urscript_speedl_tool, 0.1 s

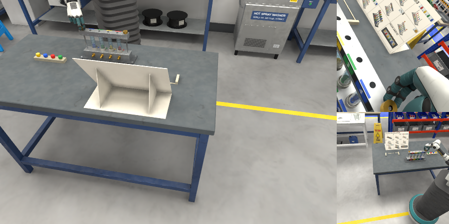R -510 621 1316, 0 100 0, 36 0 -93, 14, tips 7 31 123, 26 60 125, 5 60 124, -10 42 56, -22 42 51. Base. Camera 1663, 1 71 70, 100 -1 0

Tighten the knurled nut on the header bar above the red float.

speedl(in_tool([0.000, 0.000, 0.000, 0.00, 0.00, 0.00]), a=5)
rq_move(255)
set_thumb([0.000, 0.000, 0.000])
set_index([0.000, 0.000, 0.000])
set_middle([0.000, 0.000, 0.000])
set_ring([0.000, 0.000, 0.000])
set_little([0.000, 0.000, 0.000])
set_base([0.000, 0.000, 0.00])
